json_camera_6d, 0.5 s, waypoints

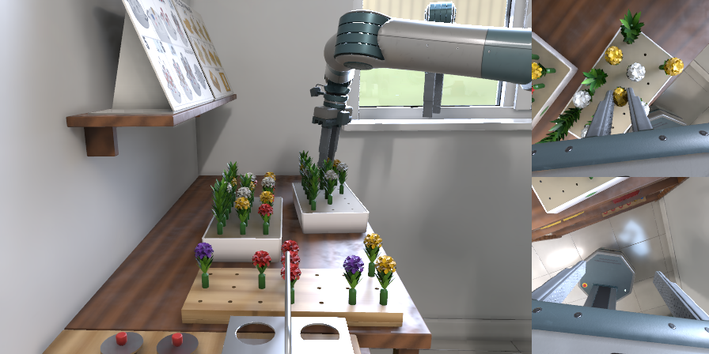R 479 -190 1226, 1 97 23, 50 -20 84, 128. L 178 -44 1261, -10 94 32, 69 -17 70, 25. Base. Camera 401, -1 -97 -23
{"right": {"position": [0.479, -0.190, 1.226], "rotation": [-0.864, -0.109, 0.492, 0.503, -0.204, 0.840], "gripper": 0.128}, "left": {"position": [0.178, -0.044, 1.261], "rotation": [-0.713, -0.294, 0.636, 0.694, -0.170, 0.700], "gripper": 0.025}, "base": [0.000, 0.000, 0.000]}

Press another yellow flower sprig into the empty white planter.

{"right": {"position": [0.479, -0.190, 1.226], "rotation": [-0.864, -0.109, 0.491, 0.503, -0.205, 0.839], "gripper": 0.128}, "left": {"position": [0.176, -0.029, 1.264], "rotation": [-0.714, -0.295, 0.636, 0.694, -0.170, 0.700], "gripper": 0.019}, "base": [0.000, 0.000, 0.000]}
